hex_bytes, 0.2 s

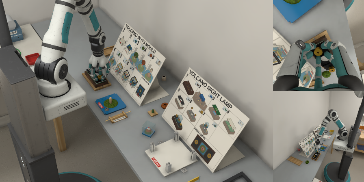R -201 1268 1655, -1 100 0, -58 0 81, 35, tips 0 -25 146, 24 -8 146, 15 21 146, -15 20 146, -24 -8 147. Base. Camera 2196, 0 64 77, 100 0 0

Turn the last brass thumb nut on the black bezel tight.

7F57FF7FF8137F32F4C71800800800800800800800800800800800800800800800800800800
